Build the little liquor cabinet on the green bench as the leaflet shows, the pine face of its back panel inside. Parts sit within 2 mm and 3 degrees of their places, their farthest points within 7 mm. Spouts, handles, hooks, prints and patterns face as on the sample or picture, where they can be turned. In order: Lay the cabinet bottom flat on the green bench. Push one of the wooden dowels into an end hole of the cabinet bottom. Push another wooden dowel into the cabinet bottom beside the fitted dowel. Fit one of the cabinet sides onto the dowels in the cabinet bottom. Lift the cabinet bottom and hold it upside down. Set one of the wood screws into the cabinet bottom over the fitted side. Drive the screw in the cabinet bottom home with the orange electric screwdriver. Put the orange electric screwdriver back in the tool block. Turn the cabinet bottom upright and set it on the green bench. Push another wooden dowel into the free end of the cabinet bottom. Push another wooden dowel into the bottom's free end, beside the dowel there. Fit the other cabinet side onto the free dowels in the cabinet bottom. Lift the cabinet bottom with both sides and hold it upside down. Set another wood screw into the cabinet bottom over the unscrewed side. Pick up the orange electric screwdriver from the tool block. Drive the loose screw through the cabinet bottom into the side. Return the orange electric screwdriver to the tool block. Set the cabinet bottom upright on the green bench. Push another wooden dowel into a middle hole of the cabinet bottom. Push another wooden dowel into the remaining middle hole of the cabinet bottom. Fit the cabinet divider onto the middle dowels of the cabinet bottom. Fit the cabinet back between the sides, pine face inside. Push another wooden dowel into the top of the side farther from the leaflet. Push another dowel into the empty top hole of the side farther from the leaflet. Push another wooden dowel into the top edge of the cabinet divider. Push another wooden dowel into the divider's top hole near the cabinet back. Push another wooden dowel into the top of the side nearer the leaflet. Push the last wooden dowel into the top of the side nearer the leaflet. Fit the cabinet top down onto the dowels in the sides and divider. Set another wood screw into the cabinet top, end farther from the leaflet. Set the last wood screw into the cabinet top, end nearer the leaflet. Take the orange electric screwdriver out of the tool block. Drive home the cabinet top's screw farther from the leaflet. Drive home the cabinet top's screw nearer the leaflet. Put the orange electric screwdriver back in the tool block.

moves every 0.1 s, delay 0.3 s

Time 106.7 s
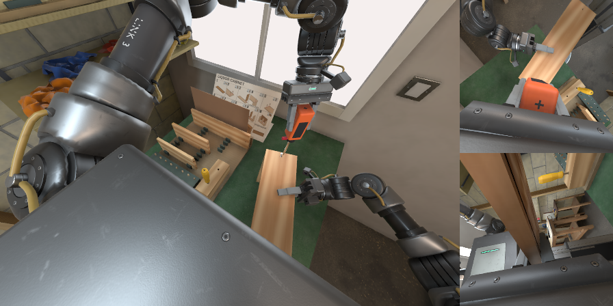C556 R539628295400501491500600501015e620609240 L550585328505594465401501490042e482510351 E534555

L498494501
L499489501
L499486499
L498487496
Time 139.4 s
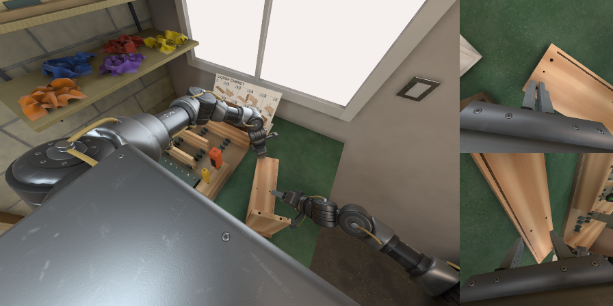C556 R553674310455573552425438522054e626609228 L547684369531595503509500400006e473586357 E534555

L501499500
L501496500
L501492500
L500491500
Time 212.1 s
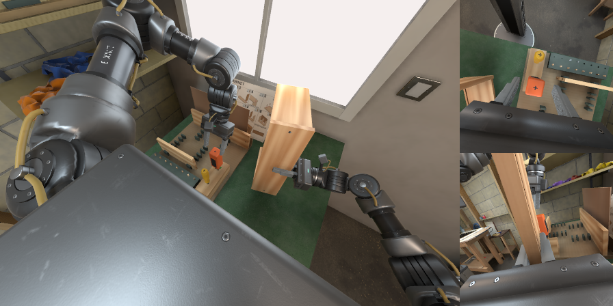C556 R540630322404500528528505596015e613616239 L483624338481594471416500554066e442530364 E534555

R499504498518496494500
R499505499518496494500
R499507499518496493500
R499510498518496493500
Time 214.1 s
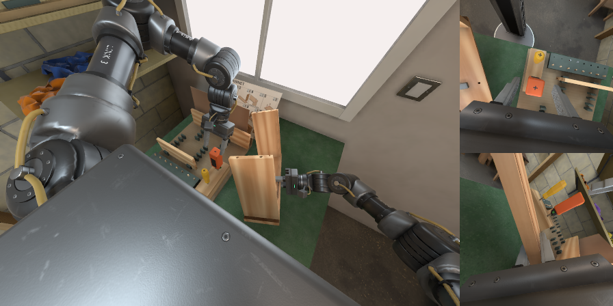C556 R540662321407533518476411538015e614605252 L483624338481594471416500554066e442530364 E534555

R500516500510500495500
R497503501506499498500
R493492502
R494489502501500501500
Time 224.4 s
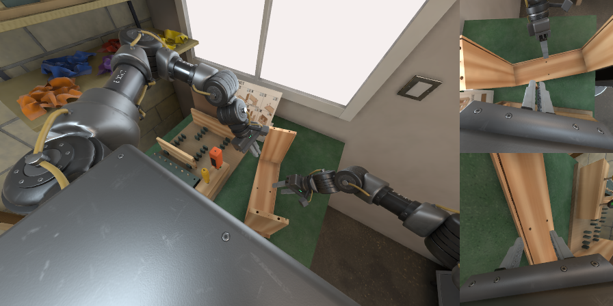C556 R555674317441579519425438523054e622592254 L529631335546588488436523426006e440550367 E534555

L507555483499511508500
L505555485498512509500
L502553489498512509500
L500551491498511509500e532525486
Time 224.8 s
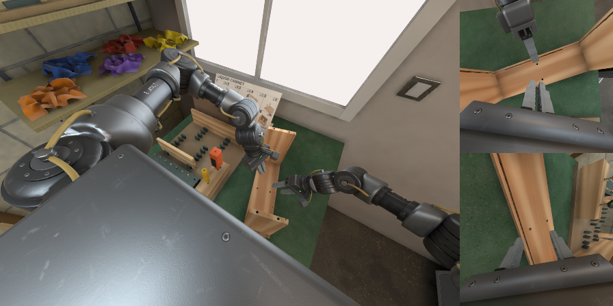C556 R555674317441578519425438523054e622592255 L535653326534592482425515436006e460562366 E534555

L499539495498508507500
L499526497499506504500
L499513499
hold
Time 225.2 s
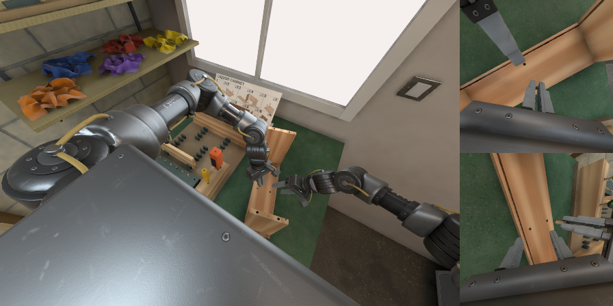C556 R555674317441579519425438523054e622592254 L536674322518595474414503449006e474575361 E534555

L500499501500500500500
hold
hold
L498504503
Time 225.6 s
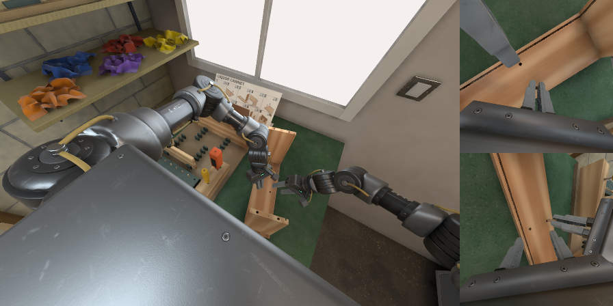C556 R555674317441579519425438523054e622592254 L536679321515595473412501452006e478578358 E534555

L496507505
L496509505
L498508502
L499507500
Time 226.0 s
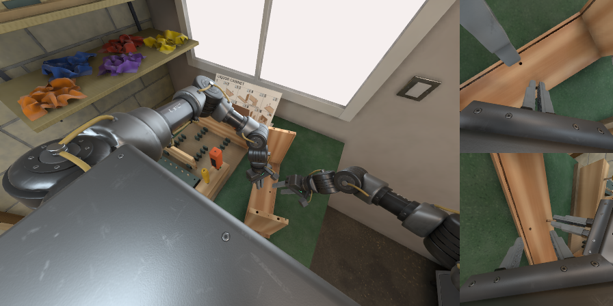C556 R555674317441578519425438523054e622592255 L536680322515595473412500452006e478578358 E534555

L500506500
L500504500
hold
hold
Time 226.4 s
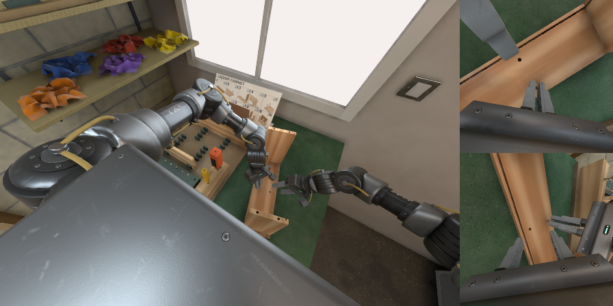C556 R555674317441579519425438523054e622592254 L535683323515595473412500452006e477581358 E534555

L500502500
L500501500500500500510
L500501500500500500507
hold
hold
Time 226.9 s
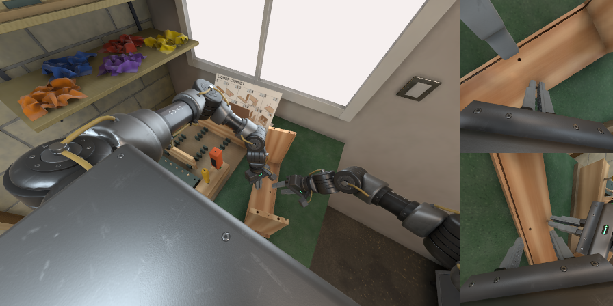C556 R555674317441579519425438523054e622592255 L535683323515595473412500452006e477581358 E534555

L500498500
L500495500
L500493500
L500492500
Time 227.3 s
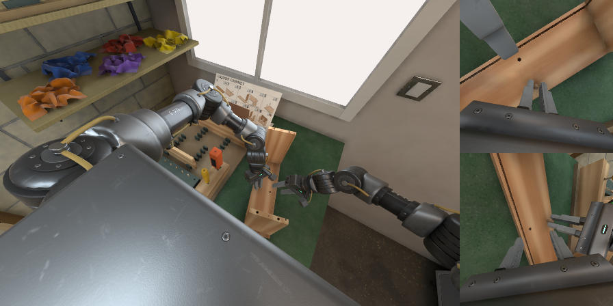C556 R555674317441578519425438523054e622592254 L535684323515595473412500452013e477581358 E534555

L500493500
hold
hold
L500500500500500500487
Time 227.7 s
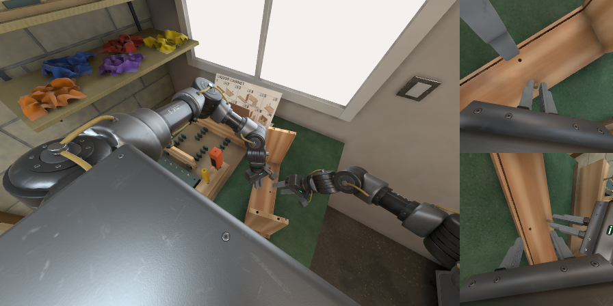C556 R555674317441578519425438523054e622592254 L535681323515595473412500452013e477580358 E534555

hold
hold
hold
hold
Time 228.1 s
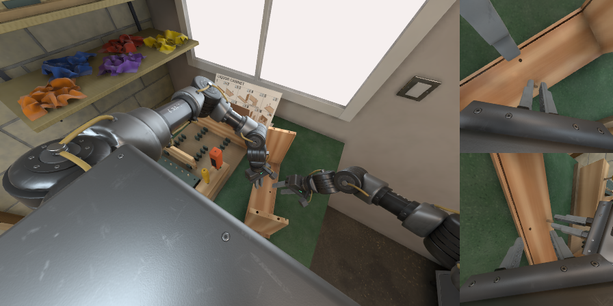C556 R555674317441578519425438523054e622592254 L535680323515595473412500452013e476579358 E534555

L500505500
L499511501
L499515501
L499516501
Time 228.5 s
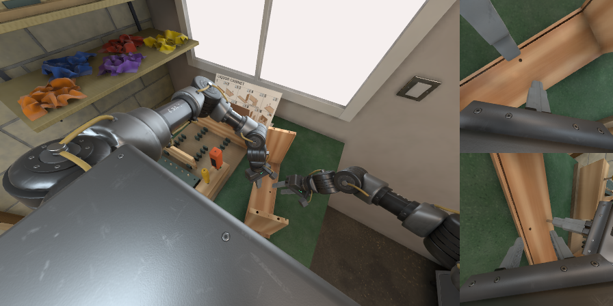C556 R555674317441578519425438523054e622592254 L535681323515595473412500452000e476579359 E534555

L499505501
L499493501500500501522
L499473501499501501500e498479507
L500453501497502500500e496465511
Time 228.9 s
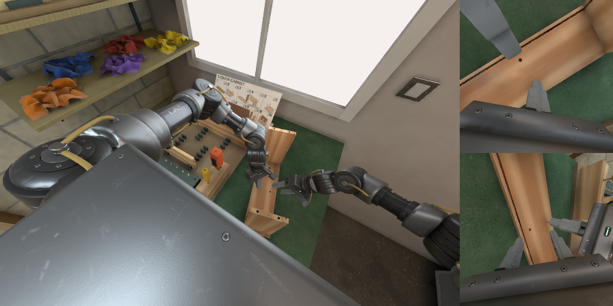C556 R555674318441579519425438523054e623592256 L536683324516595473412501452000e477581359 E534555

L500444500496503499500
L500442501495504499500
L500443505495505500500
L500445508494504500500
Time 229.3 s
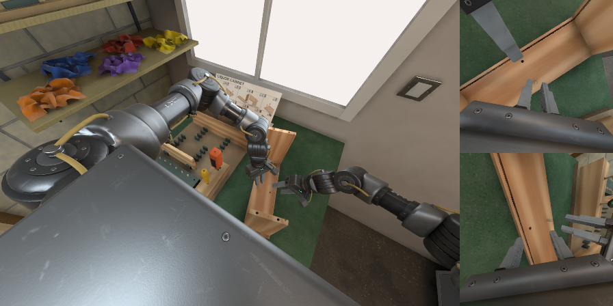C556 R555674317441578519425438523054e622592254 L535670323515594470411499454022e475573360 E534555

L497445510495504499500e486464507
L491445512495503499500e480463505
L481450513496501500500e473465505
L473455516496499501500
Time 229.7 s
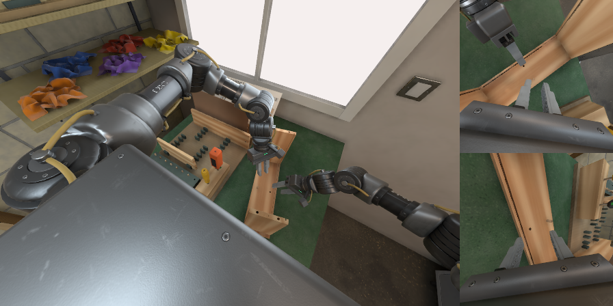C556 R555674317441578519425438523054e622592254 L535647326514592463409497459022e471559364 E534555

R499500500 L465463517497496501500
L458469519498494501500
L451478517499492502500
L448485515499492502500
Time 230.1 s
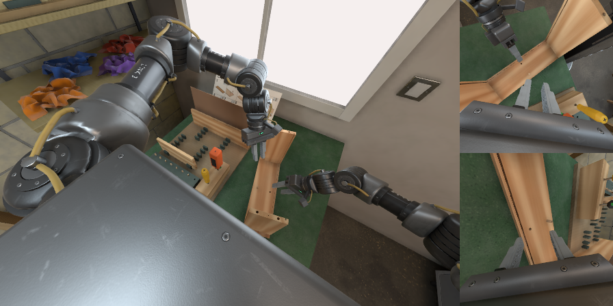C556 R555674318441578519425438523054e622592255 L527627332514590458409495460022e460544366 E534555

L446491513500491502500e441494492
L446495511500491502500e443495488
L445498510501491502500
L445500509501490502500
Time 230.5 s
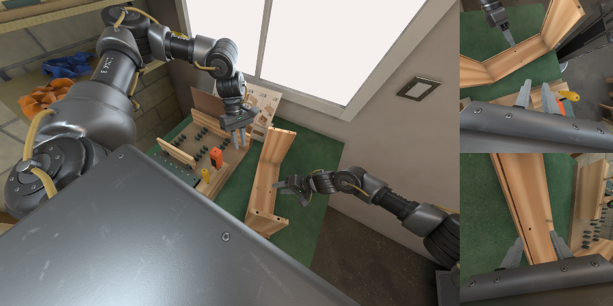C556 R555674317441578519425438523054e622592254 L507618339517589459414493450022e437539366 E534555

L444502507502489502500
L445505505502489502500
L446509502502489502500
L446512501502488503500
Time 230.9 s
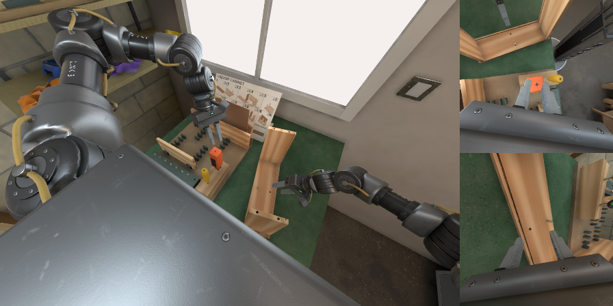C556 R555674317441578519425438523054e622592254 L484617343521590463422492438022e413539359 E534555

L448517499503487503500
L451524497503487502500
L460534493503486502500
L471543491503485502500
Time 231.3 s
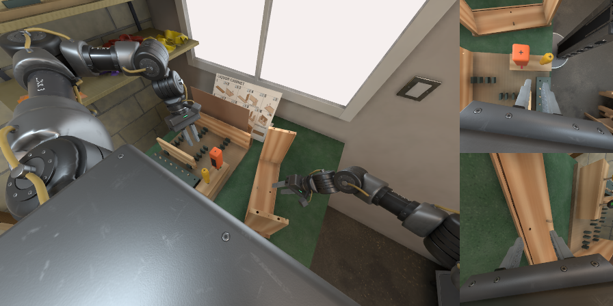C556 R555674317441578519425438523054e622592254 L462621344524592469434492425022e390545347 E534555

L484550490503485502500
L495553491503485502500
L503554492504485501500
L507555494504485501500
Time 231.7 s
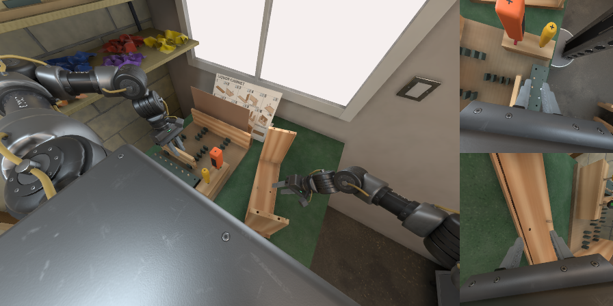C556 R555674317441579519425438523054e622592255 L447636341527594478451494413022e376552333 E534555

L507552496503486500500
L506549498503487500500
L505537499502490500500e513517511
L504525499502493500500
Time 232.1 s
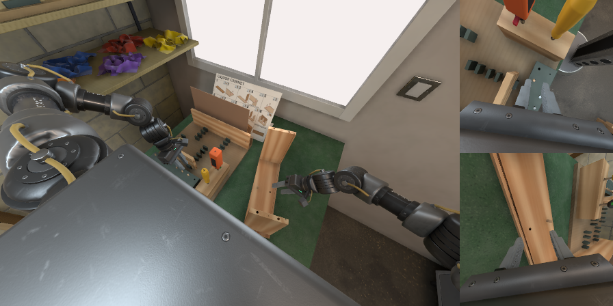C556 R555674317441579519425438523054e622592255 L447659338529595488470497405022e377556335 E534555

L503512499501496499500
L502504500
hold
hold
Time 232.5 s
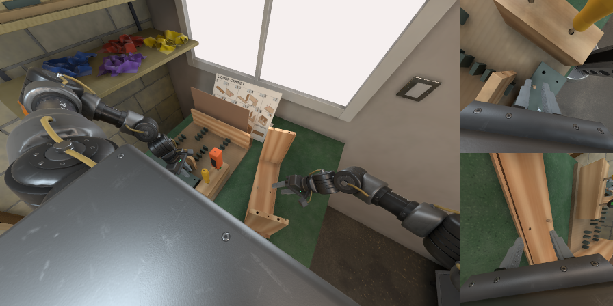C556 R555675317441579519425438523054e622592254 L449673337530595495482500402022e383563340 E534555

hold
hold
hold
L501500501
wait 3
R500500489 L496505499
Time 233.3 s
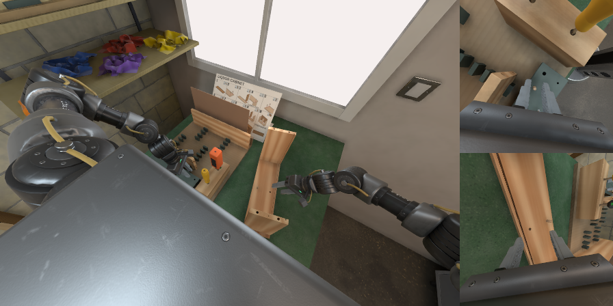C556 R555674317441578519425438523054e622592255 L449674338530595495483500401022e383563340 E534555

R499500476 L493511499
R499500463 L493514499
R499500457 L497512499500500500478
R499500462 L499507500
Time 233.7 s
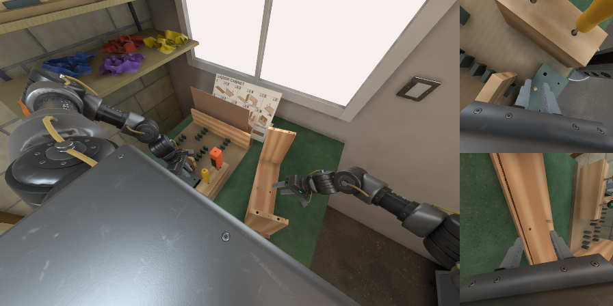C556 R555674316441579519425438523054e623592253 L449674338530595495483500401022e383564340 E534555

R499500474 L500503500
R499500487
hold
hold
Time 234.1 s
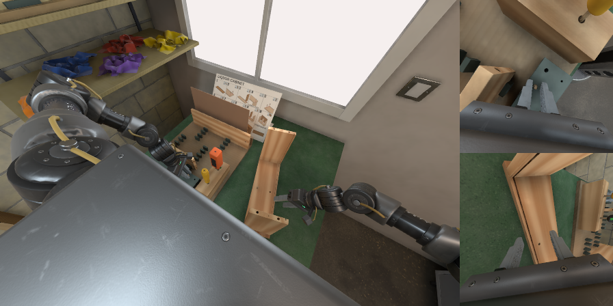C556 R555675301441579519425438523054e629594242 L447679338530595495483500401010e384566341 E534555

R500500500
hold
L499499500
L499494500
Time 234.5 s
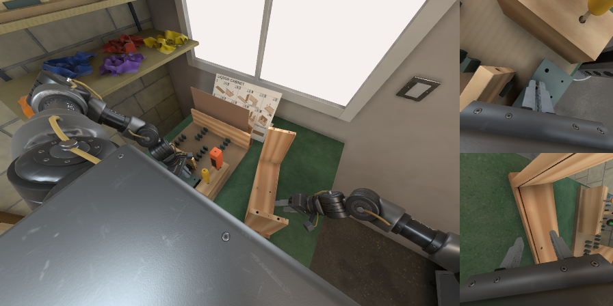C556 R554675297441578519425438523054e631595240 L447679338531595495483500401006e384566341 E534555

L500486500
L500479499
L500474500500500501500
L498467500498498503500
L497459501496497506500
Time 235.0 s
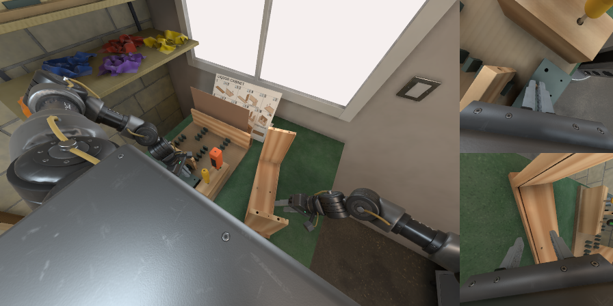C556 R554675297441578519425438523054e631595239 L447677337530595495483500401006e383564340 E534555

L496451503495496508500
L494447506494495510500
L492446509494494511500
L493447512494494511500
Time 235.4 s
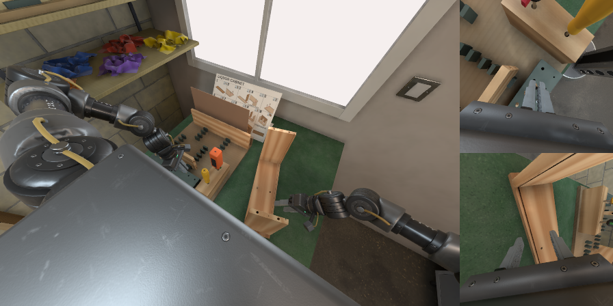C556 R554675297441578519425438523054e631595240 L446663338527596493485497401006e378559336 E534555

L500449518495495510500
L511454523495495510500e527483527
L526466525495496509500e542478538
L540478526496496508500e555471542
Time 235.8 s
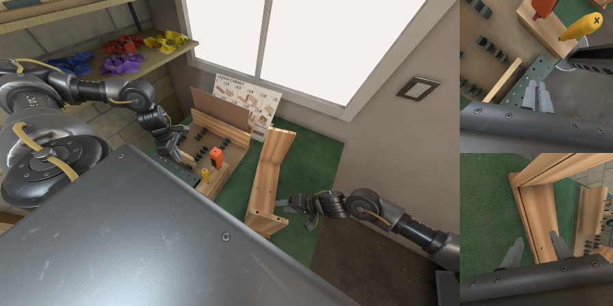C556 R554675297441578519425438523054e631595240 L443641341515598487494488401006e378554336 E534555

L549494522497497507500e564470541
L552504519499498506500e568472536
L553511513499499504500e565482529
L552514509499499502500
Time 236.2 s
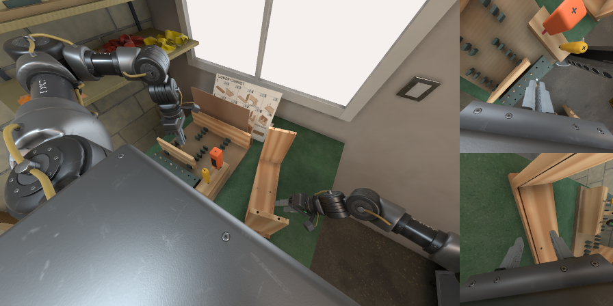C556 R555674297441579519425438523054e631594240 L453626350504598482502481402006e393545349 E534555

L553516505500499501500
L554517503500500500500
L555518498500501499500
L555517495501502498500
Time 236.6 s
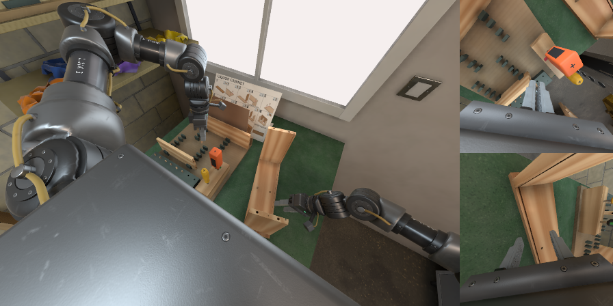C556 R554674297441578519425438523054e631594240 L473630357497598479506480402006e420537362 E534555

L554517491501503498500
L553517488501503497500
L552517484501503495500
L550517481502504494500
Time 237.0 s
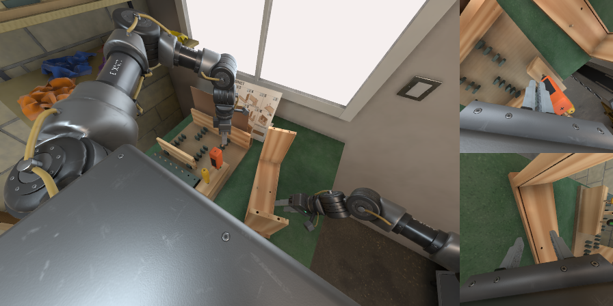C556 R554674297441579519425438523054e631594239 L496637356497598480504480402006e443542366 E534555

L549518478502505494500
L548519475502506494500
L547520472503506493500
L544521470503506492500e534517489
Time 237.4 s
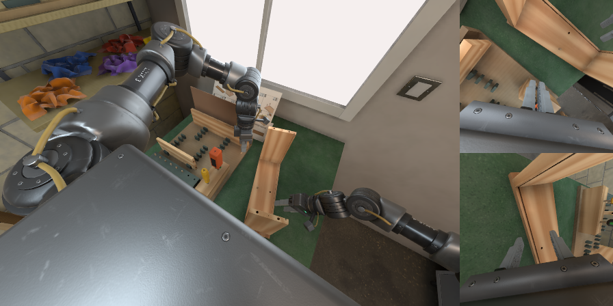C556 R554674297441579519425438523054e631594240 L517644351501598481499481402006e462549366 E534555

L539523467503506491500
L535525465503506491500
L530531463504507491500
L526534465504507490500
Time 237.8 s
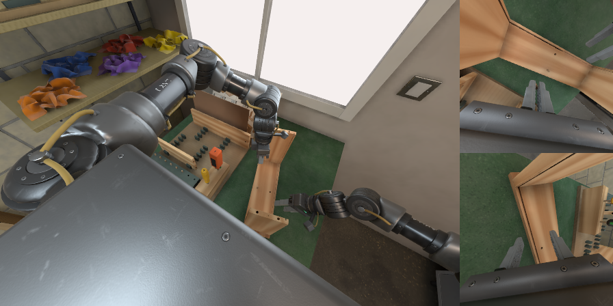C556 R554675297441578519425438523054e630595240 L537653339508598484489485402006e477557362 E534555

L518540470504507490500e512535488
L511540477504506491500e506533490
L506533485503505493500e502527492
L503522491502503495500
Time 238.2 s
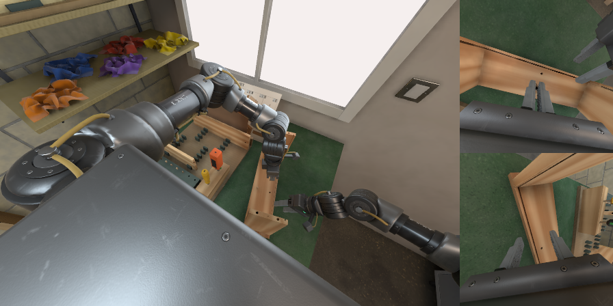C556 R554676297441578519425438523054e630595240 L550666325519597488478492403006e487570357 E534555

L500512496
L500504499501500499500
hold
hold
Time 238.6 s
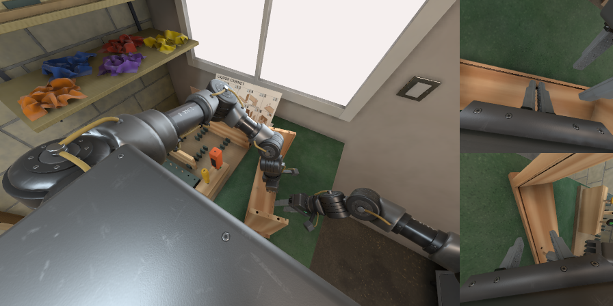C556 R554674297441579519425438523054e631594240 L554678318528595490470499404006e489579353 E534555

hold
L499500500
hold
L498500500
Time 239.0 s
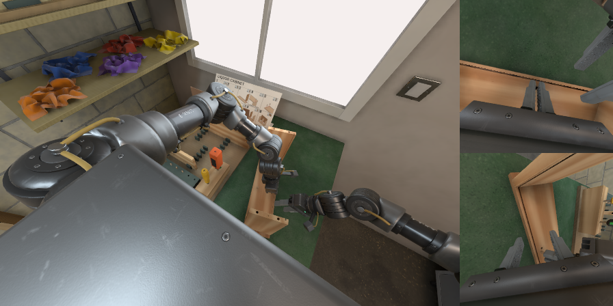C556 R554674297441578519425438523054e630595240 L554680317529595491470500404006e489581353 E534555

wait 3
L496504502
L492507504
L493508504
L497507502
